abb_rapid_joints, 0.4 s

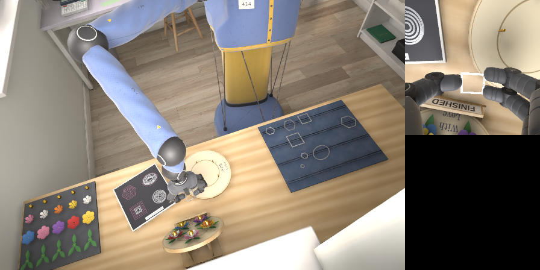R joints 105 44 -124 89 -67 11 21, 826 -390 833, -2 1 -100, -41 91 2, 30, tips 0 -26 158, 15 25 159, -15 26 160. Torso joints 662. Base. Camera 1193 -225 1848, -53 -7 -84, 7 99 -13
MoveAbsJ [104.6,43.8,-123.9,89.4,-66.7,11.4,20.6], vmax, fine, tool0;
g_MoveTo 29.5;
Set_thumb [0.0,-26.4,158.2];
Set_index [15.2,24.9,159.3];
Set_middle [-15.2,26.4,159.8];
Set_torso [662.0];
Set_base [0.0,0.0,0.0];

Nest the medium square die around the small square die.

MoveAbsJ [105.2,47.5,-126.7,82.9,-66.5,13.2,8.5], vmax, fine, tool0;
g_MoveTo 27.6;
Set_thumb [0.0,-26.1,157.7];
Set_index [15.2,24.6,159.2];
Set_middle [-15.2,24.5,159.0];
